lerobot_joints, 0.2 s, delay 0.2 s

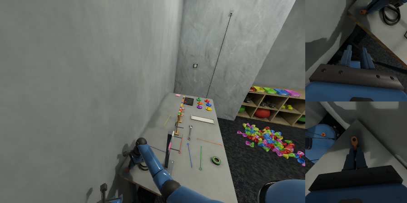R joints -18 30 65 26 -93 90, 560 40 17, -12 42 -90, 94 33 3, 9. L joints -20 -26 137 -1 -77 -165, 372 114 78, 53 -18 -83, -12 -98 14, 28. Torso joints 662. Base. Camera 118 -21 814, 84 -20 -50, -23 -97 0
{"right_j1.pos": -17.8, "right_j2.pos": 29.8, "right_j3.pos": 64.9, "right_j4.pos": 25.8, "right_j5.pos": -93.3, "right_j6.pos": 89.7, "right_grip.pos": 9, "left_j1.pos": -19.7, "left_j2.pos": -26.1, "left_j3.pos": 137.0, "left_j4.pos": -0.8, "left_j5.pos": -76.8, "left_j6.pos": -164.7, "left_grip.pos": 30, "t1.pos": 662.1, "forward.pos": 0.0, "left.pos": 0.0, "turn_left.pos": 0.0}

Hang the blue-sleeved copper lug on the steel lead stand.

{"right_j1.pos": -15.7, "right_j2.pos": 22.8, "right_j3.pos": 82.3, "right_j4.pos": 33.7, "right_j5.pos": -96.4, "right_j6.pos": 94.6, "right_grip.pos": 0, "left_j1.pos": -18.9, "left_j2.pos": -22.1, "left_j3.pos": 138.8, "left_j4.pos": -1.2, "left_j5.pos": -80.7, "left_j6.pos": -166.0, "left_grip.pos": 30, "t1.pos": 662.2, "forward.pos": 0.0, "left.pos": 0.0, "turn_left.pos": 0.0}
